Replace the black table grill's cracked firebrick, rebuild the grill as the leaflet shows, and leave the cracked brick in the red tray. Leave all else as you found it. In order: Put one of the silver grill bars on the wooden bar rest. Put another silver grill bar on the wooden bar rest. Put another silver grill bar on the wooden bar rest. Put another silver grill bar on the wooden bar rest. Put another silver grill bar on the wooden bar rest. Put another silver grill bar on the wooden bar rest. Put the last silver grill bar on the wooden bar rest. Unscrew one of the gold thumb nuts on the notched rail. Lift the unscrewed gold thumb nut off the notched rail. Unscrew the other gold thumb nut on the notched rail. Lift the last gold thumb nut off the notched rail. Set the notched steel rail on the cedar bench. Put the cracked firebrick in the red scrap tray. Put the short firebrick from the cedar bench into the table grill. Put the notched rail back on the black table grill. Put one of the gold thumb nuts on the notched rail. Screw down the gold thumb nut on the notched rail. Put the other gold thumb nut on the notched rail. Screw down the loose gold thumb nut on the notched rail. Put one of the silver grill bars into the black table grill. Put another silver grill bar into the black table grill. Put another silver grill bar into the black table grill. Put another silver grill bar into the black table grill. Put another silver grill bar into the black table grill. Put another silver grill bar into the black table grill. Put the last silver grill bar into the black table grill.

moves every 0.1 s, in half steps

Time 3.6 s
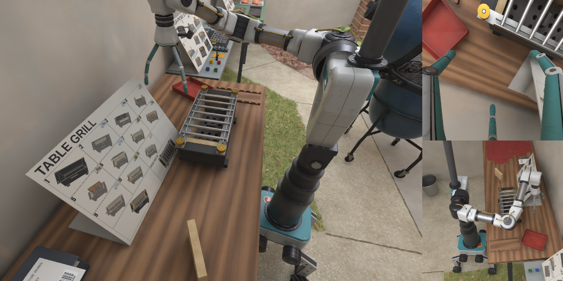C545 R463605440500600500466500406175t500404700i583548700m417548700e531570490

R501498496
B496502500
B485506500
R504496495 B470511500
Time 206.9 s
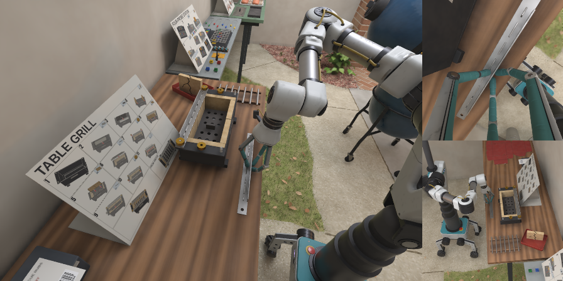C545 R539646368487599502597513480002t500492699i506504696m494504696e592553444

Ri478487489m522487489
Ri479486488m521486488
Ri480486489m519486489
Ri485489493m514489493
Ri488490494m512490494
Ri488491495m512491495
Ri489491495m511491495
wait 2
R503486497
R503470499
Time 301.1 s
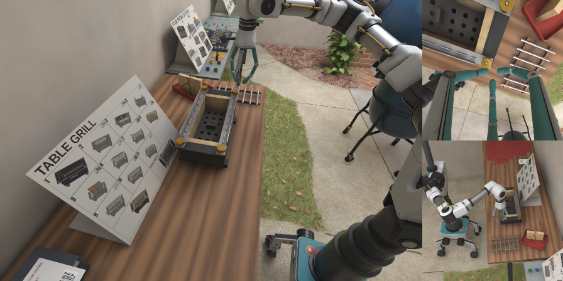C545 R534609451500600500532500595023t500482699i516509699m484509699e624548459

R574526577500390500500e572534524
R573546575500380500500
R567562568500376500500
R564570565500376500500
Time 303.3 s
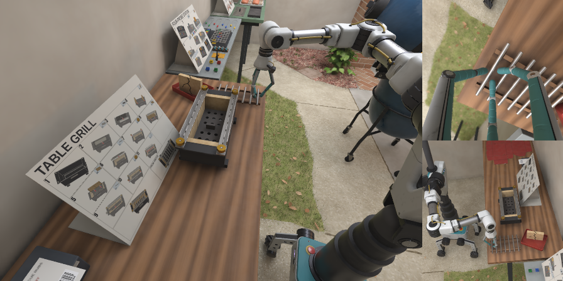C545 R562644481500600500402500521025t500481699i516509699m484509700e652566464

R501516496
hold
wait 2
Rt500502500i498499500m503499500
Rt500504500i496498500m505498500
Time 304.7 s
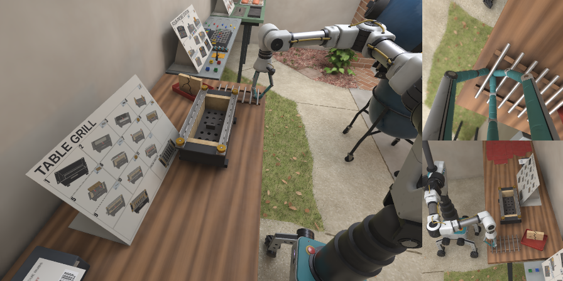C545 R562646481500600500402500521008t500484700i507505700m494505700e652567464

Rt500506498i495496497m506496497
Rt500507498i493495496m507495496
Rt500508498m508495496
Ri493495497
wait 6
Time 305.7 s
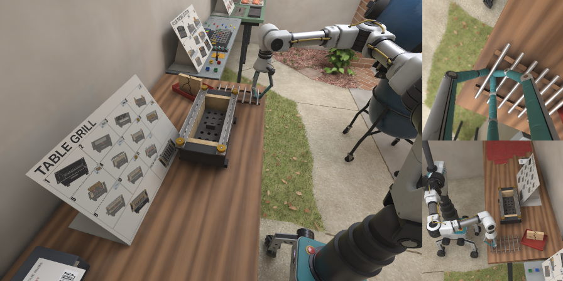C545 R562646481500600500402500521005t500485700i505504699m495504700e652567464

R503478497
R501458496
R497430490
R490410480500496500500
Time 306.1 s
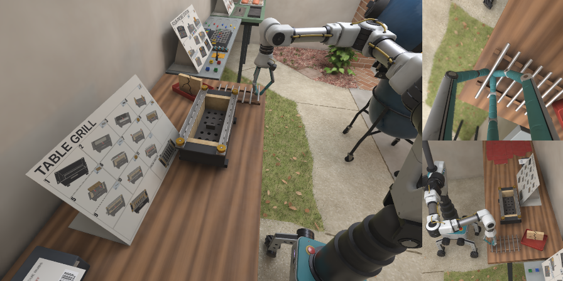C545 R561639480500600500402500520005t500485700i505504699m495504700e653566464

R474392455501486498500
R459380430501474498500
R446376408503458499500
R439380398503446499500
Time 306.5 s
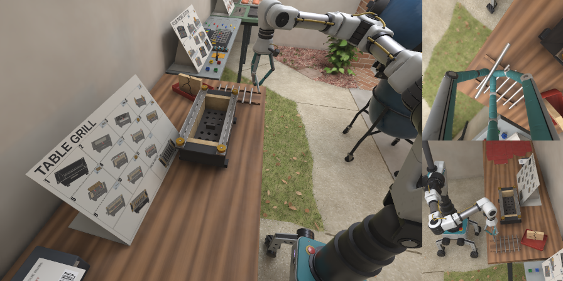C545 R554620469500600501400500504005t500485700i505504699m495504700e647561464

R431400384504438501500e424446488
R425426371502434501500e417446483
R418456360502434501500e412454479
R416480355502434501500e407466475
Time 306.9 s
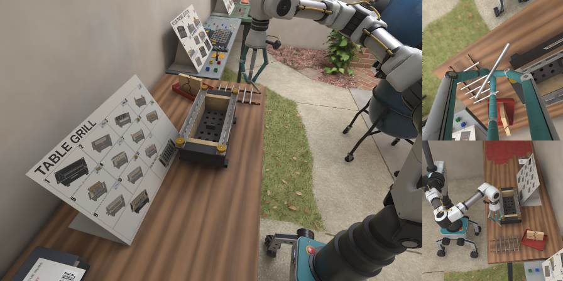C545 R543609451499600502404500471005t500485700i505504699m495504700e633552461

R412492354504434501500
R413496352503434503500
R415496351503434503500
R414496353501434503500e392484451
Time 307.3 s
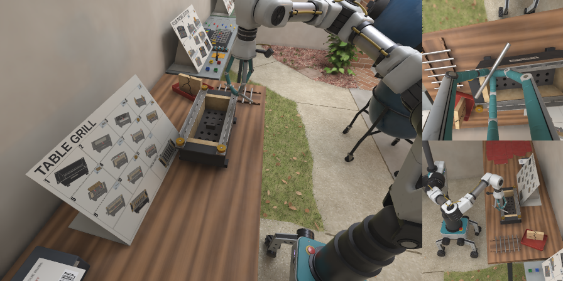C545 R526608423497600504426501433005t500485700i505504699m495504700e614548455

R414496353501434504500e394486445
R413496352501434504500e393486436
R414498353501434504500e397492432
R414498355501438504500
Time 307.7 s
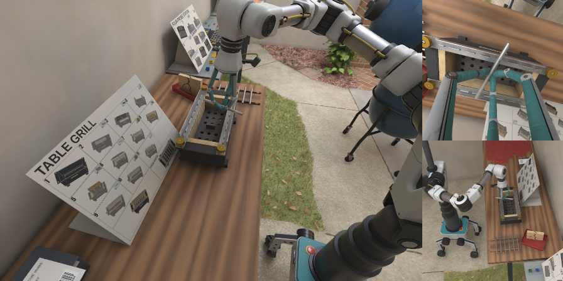C545 R510608399494600503457500410005t500485700i505504699m495504700e595545444

R418500360501448504500
R423502371501460504500
R444514401499476502500
R464526434499488502500e459510460
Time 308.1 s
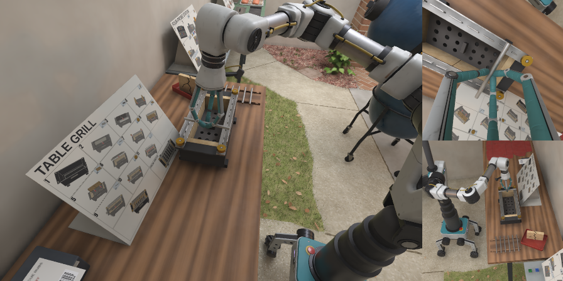C545 R498610379493600502478500402005t500485700i505504699m495504700e579546431

R482524466e481512483
R495514485499498502500e495504496
R500504494e498504499
Re498504499
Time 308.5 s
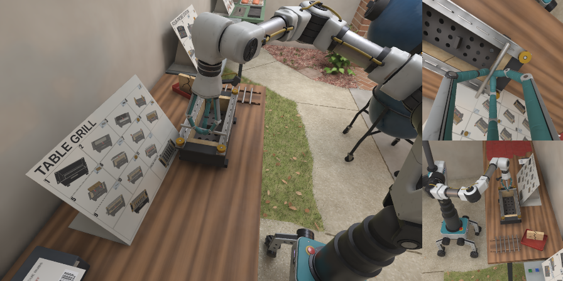C545 R496612376492600501480500402005t500485700i505504699m495504700e577546428

hold
hold
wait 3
R503498497
hold
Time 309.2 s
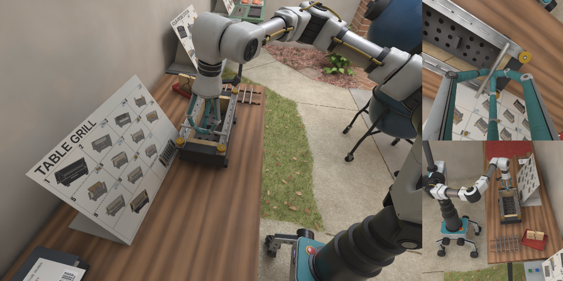C545 R496612376492600501480500402005t500485700i505504699m495504700e577547428

hold
R501498498
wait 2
R501506496501500503500
R503514497501502503500
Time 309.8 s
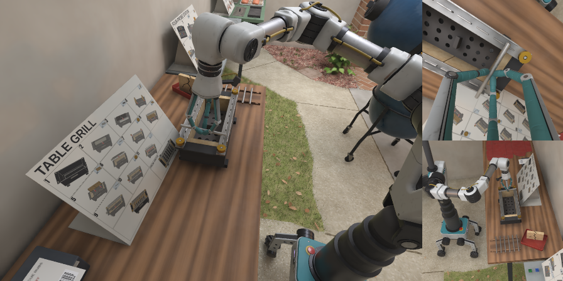C545 R496613376492600501480500402005t500485700i505504699m495504700e577547428

R508516496
R510512495
R508510494499500497500
R504512495498500493500
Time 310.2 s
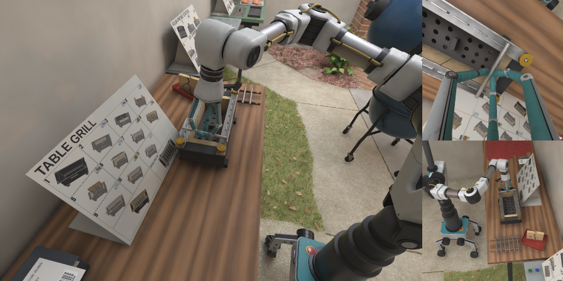C545 R497616376491600502479500402005t500485700i505504699m495504700e577548429

R499514497497500490500
R499512497498500489500
R499508497499500491500
R499504497498500493500
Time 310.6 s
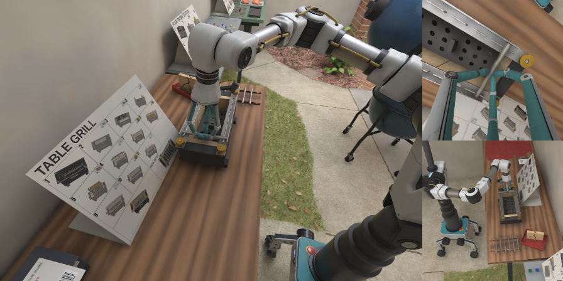C545 R497618376497600500479499402005t500485700i505504699m495504700e575550427

R499502497499500496500
hold
hold
hold
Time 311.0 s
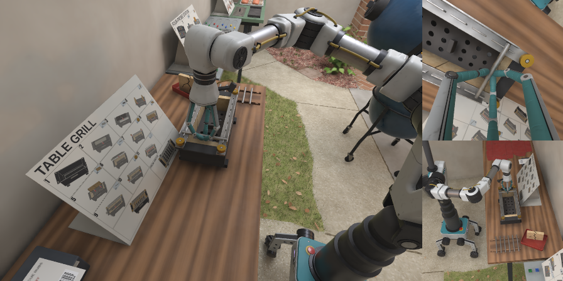C545 R497619376499600500479499402005t500485700i505504699m496504700e574550427

Rt500506498i495496497m505496497
R501496498t500502499i501500499m498500499
Rt500497500i509504500m491504500
Rt500496500i511505500m489505500
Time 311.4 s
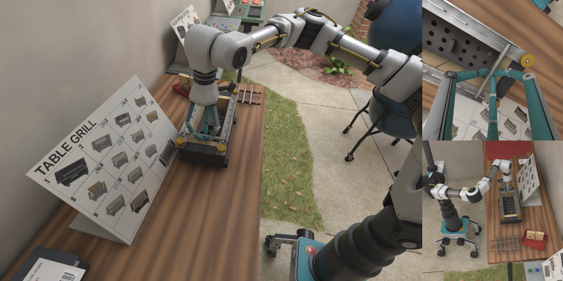C545 R497619376499600500479499402014t500484699i510506699m490506699e574550427

Rt500496500i510505500m489505500
Rt500498500i504502500m495502500
hold
Rm501500500
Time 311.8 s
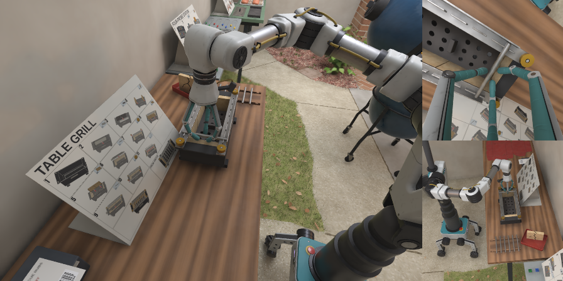C545 R497619376499600500479499402026t500481700i517510699m483510699e574550427

R503490497
R503472497
R505454504
R514442520500502500500e516474510
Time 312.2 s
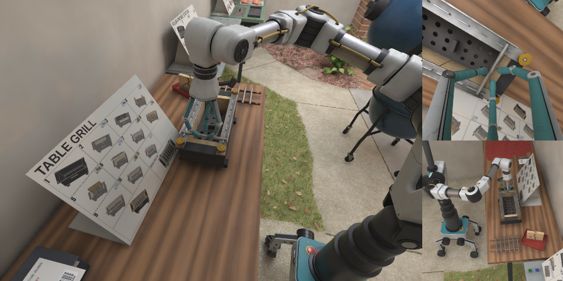C545 R497615376499600500479499402025t500481700i517510699m484510699e575549426

R527446548500506500500e532474530
R546460584500518500500e558484559
R565480616501532498500
R574490637501548498500e594502587
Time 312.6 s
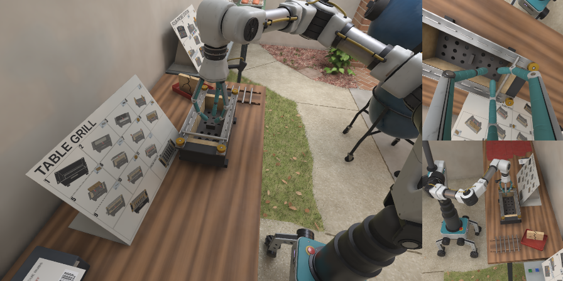C545 R505608391499600500467500406025t500481700i517510699m484510699e583545435

R579498643501558498500e603508586
R577498642501564498500e602510577
R578498640501566498500e605512569
R577496640501566498500e602510560
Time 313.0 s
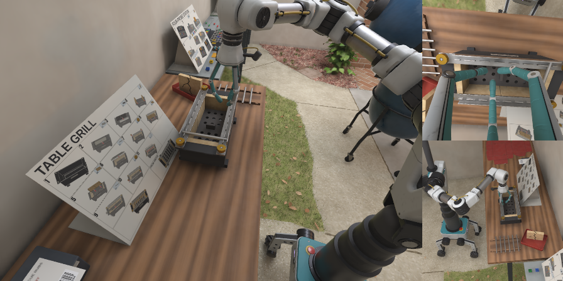C545 R516608413499600500439499421025t500481700i517510699m484510699e601546449

R579498641501566498500
R579498643501566498500
R579498643501566498500
R579504641501566498500e596522534
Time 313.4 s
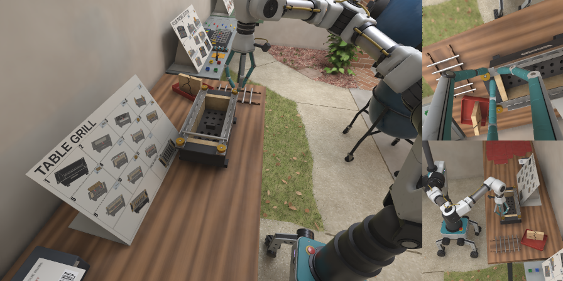C545 R531608441500600499411500455025t500481700i517510699m484510699e619549457

R576518638501564498500e585524528
R573544630503564499500e580532524
R567570622503564499500e571542521
R562594611503564499500e566546517
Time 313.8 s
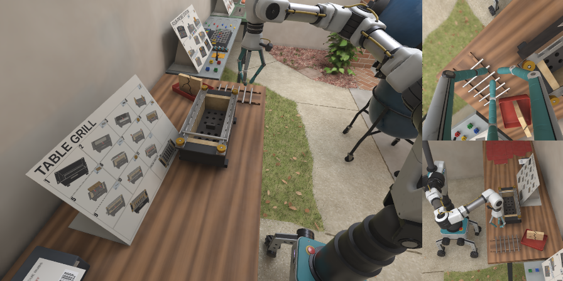C545 R543617463501600499400501491025t500481700i517510699m484510699e633554462

R559602604500560500500
R553602595502548501500
R548594581502534501500
R535580557502518501500
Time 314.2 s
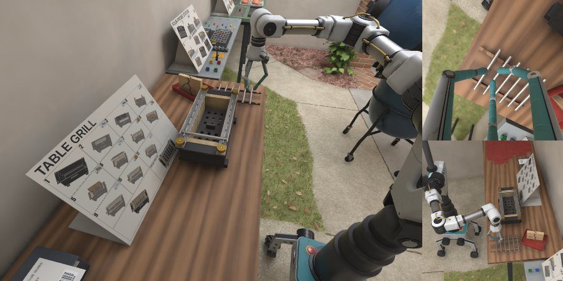C545 R552634479501600499402501518025t500481700i517510699m484510699e642562464

R522560533
R510534514
R505514504
hold
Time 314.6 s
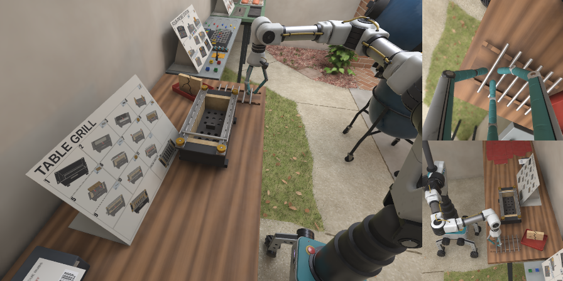C545 R554641483500600499402500520025t500481700i517510699m484510699e644564464

hold
hold
R499508496500502500500
R499520496
R499528496
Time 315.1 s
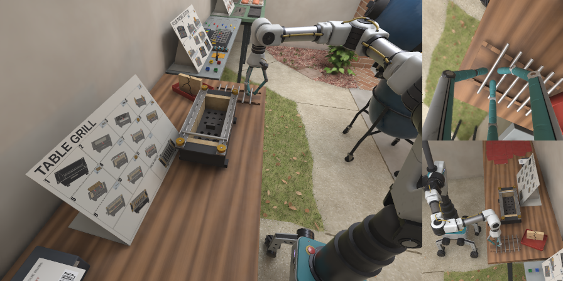C545 R553642483500600499402500521025t500481700i517510699m484510699e644565464

R501526498
R501516498
hold
hold
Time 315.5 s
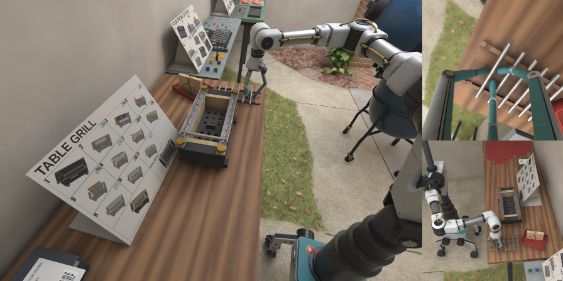C545 R553646483500600499402500521025t500481700i517510699m484510699e644566464

R501498496
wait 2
Rt500505500i497498500m504498500
hold
Rt500505500i496498500m504498500
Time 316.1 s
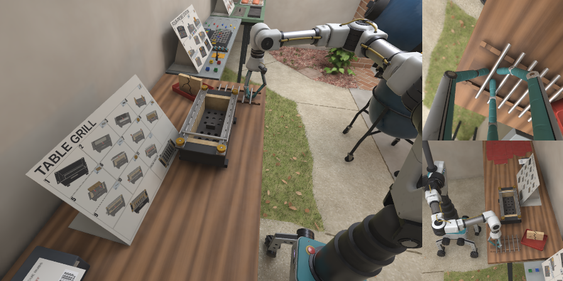C545 R553646483500600499402500521021t500484700i515509699m486509699e644566464

Rt500505500i496498500m504497500
Rt500505500
Rt500500499i496498500m504497500
Rt500500499i496497500m504497500
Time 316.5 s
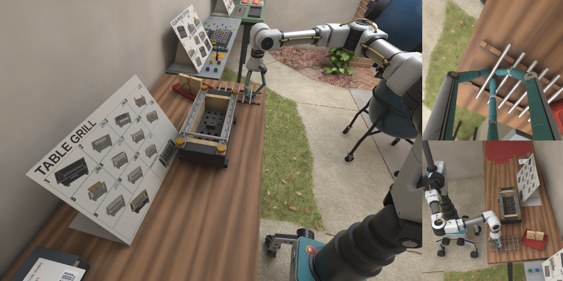C545 R553646483500600499402500521013t500487700i511507699m489507700e644566464

Ri496497500m505496500
Rt500501500i496497500m505496500
Ri495497500m505496499
Rt500501500i495496500m505496499
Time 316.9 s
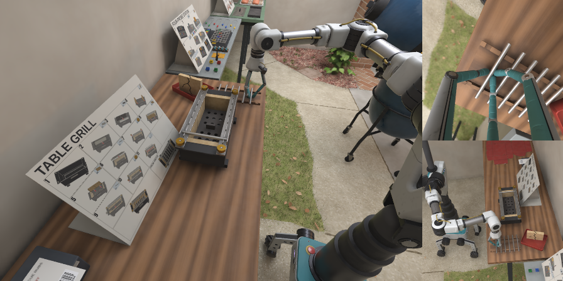C545 R553646483500600499402500521008t500485700i507505700m494504700e644566464

Rt500503499i498498499m503497498
Rt500507497i494495496m508494496
Ri493495496
Rt500507498m508494497
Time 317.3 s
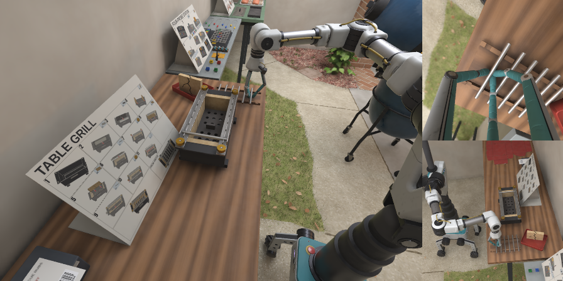C545 R553646483500600499402500521005t500486699i505504699m495504700e644566464

hold
hold
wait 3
R501494498
hold
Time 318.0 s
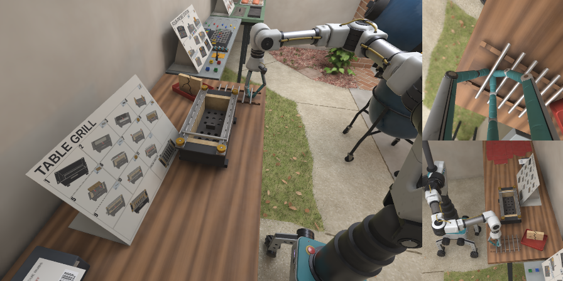C545 R553646483500600499402500521005t500486699i505504699m495504700e644566464

hold
R501478496
R501458496
R497430490e496478499
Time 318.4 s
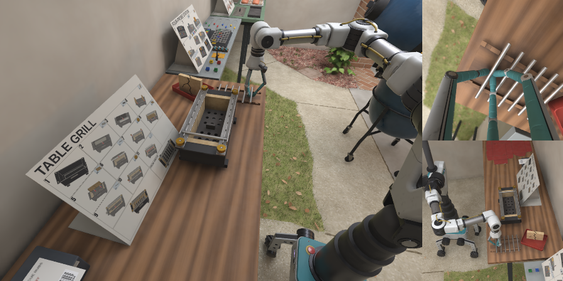C545 R553644483500600499402500521005t500486699i505504699m495504700e644565464

R492408480500496500500
R477384456502482501500
R465372432503466499500
R451366410503450499500
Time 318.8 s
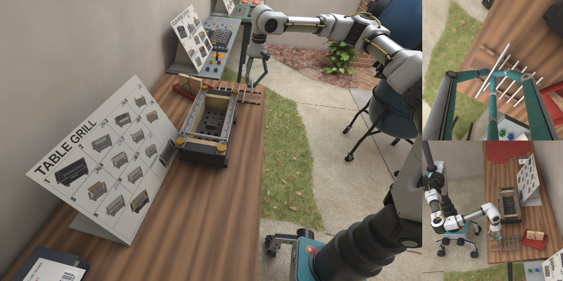C545 R550627477500600500401500512005t500486699i505504699m495504700e642560464

R444374395503438499500
R435404379504430499500e432452482
R427438364504426499500e421456478
R421468353504426501500e418464475
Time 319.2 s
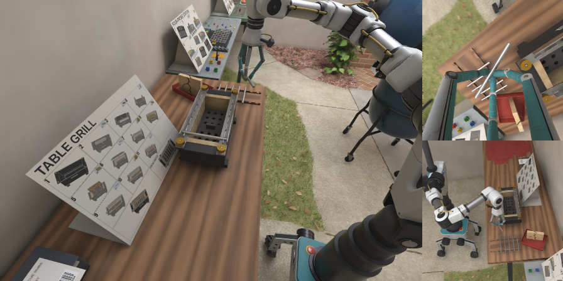C545 R541610461500600502402500479005t500486699i505504699m496504700e630552461

R416486347502426501500
R417494345501426503500
R417496345501426503500
R417496345502426505500e401488456
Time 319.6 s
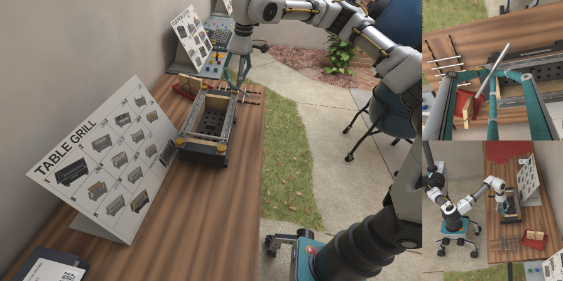C545 R525608433498600504424501435005t500486699i505504699m496504700e614548455

R417496345502428505500e398484447
R418496343501428504500e402488442
R419500346501428504500e396494433
R421500353501438504500e400496428
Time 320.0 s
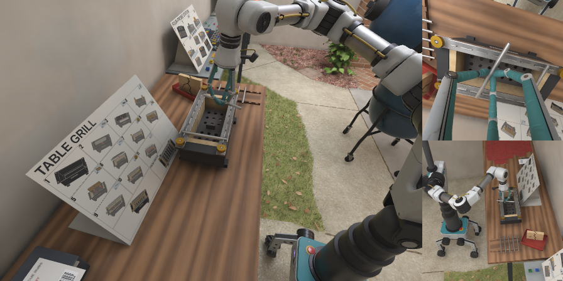C545 R510608407494600503458500409005t500486699i505504699m496504700e596546445

R427502364501452504500
R446512394499470504500
R463524430499484502500
R481522464
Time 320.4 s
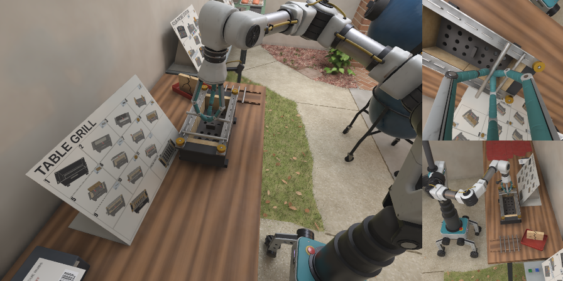C545 R499610388492600502479500402005t500486699i505504699m496504700e583546435

R493514483
hold
R501498496499500502500
hold
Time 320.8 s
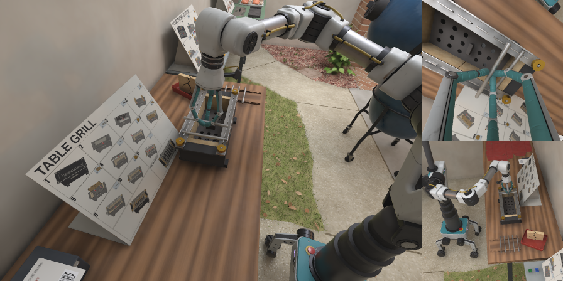C545 R498612386492600501480500402005t500485699i505504699m496504700e582547434

hold
R503508497501500503500
R506516496501502504500
R510520495
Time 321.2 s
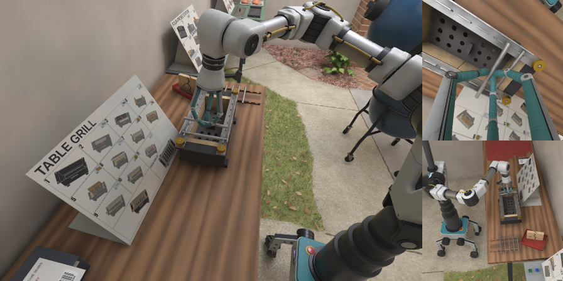C545 R498614386491600501480500402005t500485699i505504699m496504700e582548434

R510514495
R508512496499500496500
R503512497499500491500
R499514496500500489500
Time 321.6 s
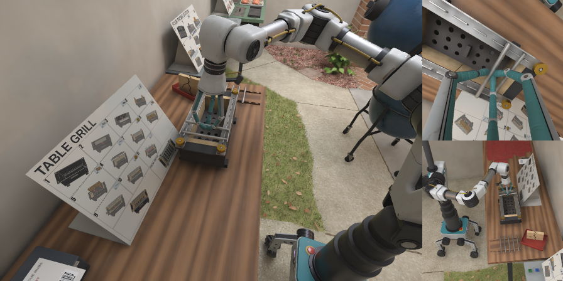C545 R499617385492600501479499402005t500486699i505504699m495504700e582550435

R499512497500500489500
R499508497499500491500
R499504497498500493500
hold
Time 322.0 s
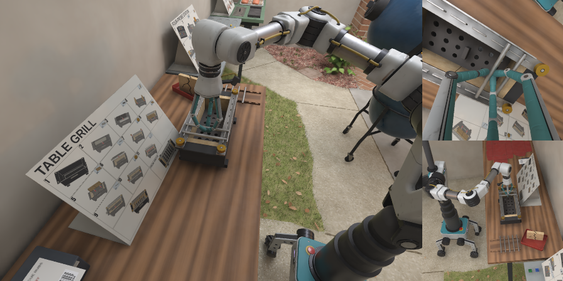C545 R499619385498600500479500402005t500486699i505504699m496504700e580551433

hold
hold
hold
Rt500504498i498498498m503497497
Rt500499500i505502500m494502499
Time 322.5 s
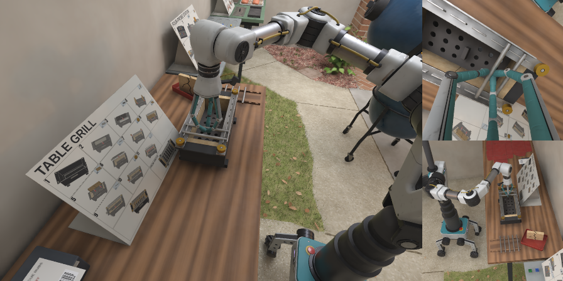C545 R499619385498600500479499402005t500485699i505504699m495504700e579551432

Rt500496500i510505500m489505500
Ri511505501m488506501
Rt500497500
Rt500499500m498501500
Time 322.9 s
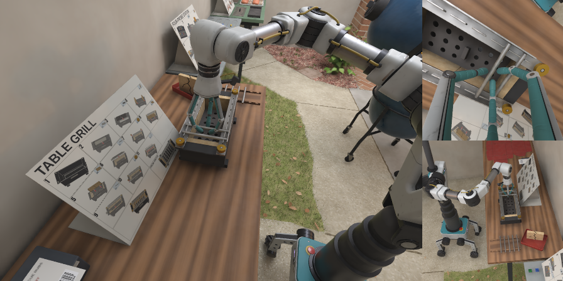C545 R499619385498600500479499402023t500482699i515509700m484509700e579551432

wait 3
Ri499500500
hold
hold
R503480499e499486496
R504460501
R509442516
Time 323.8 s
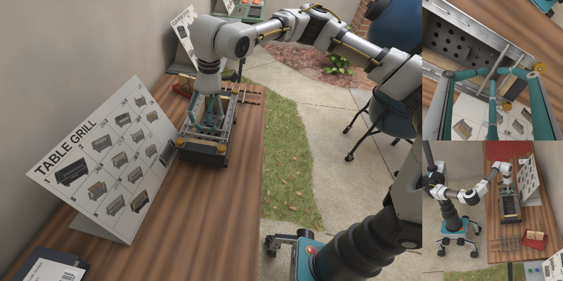C545 R499616386499600500479500402025t500481699i516509700m483510700e580549432

R521438537500504500500
R538454577500518500500
R555472613501534498500e571498563
R566488636501552498500
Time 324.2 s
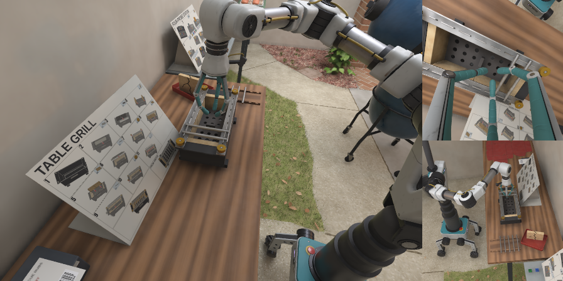C545 R506608400499600500467500406025t500481699i516509700m483510700e587546439

R571494646501564498500e596502570
R572500649501570498500e597510566
R572500649501574498500e596512559
R572496649501574498500e592514552
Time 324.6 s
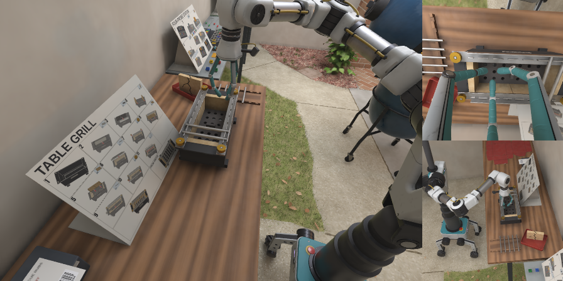C545 R517608426499600500432499427025t500481699i516509700m483510700e604547450

R575498648501574498500e590514545
R572500649501572498500e586520539
R570508648501574498500e582522533
R569530639501574498500e577530529
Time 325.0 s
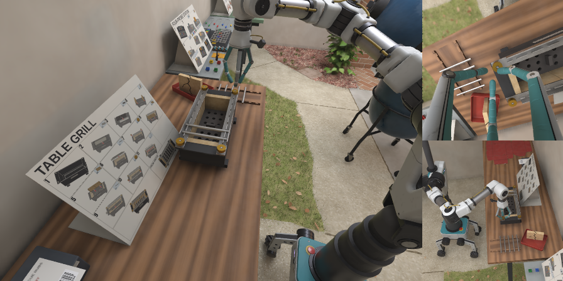C545 R530609452500600500407500462025t500481699i516509700m483510700e619550458

R566558630501574498500e570534525
R559586621501572498500
R554602611500570500500
R550606603502560501500
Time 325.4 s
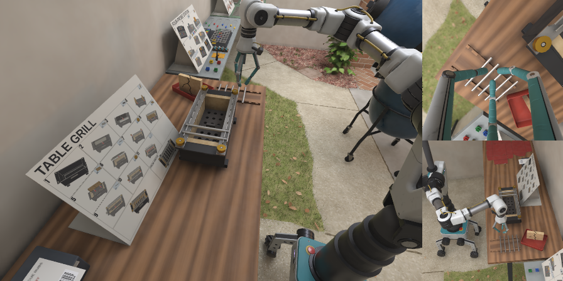C545 R538622470501600499400501499025t500481699i516509700m483510700e630556462

R546602591502546501500
R535588568502528501500
R523570542
R514542520
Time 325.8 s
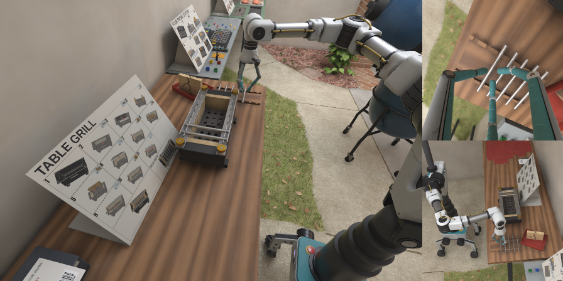C545 R545639484500600499402501520025t500481699i516509700m483510700e635563463

R506520506
hold
hold
hold
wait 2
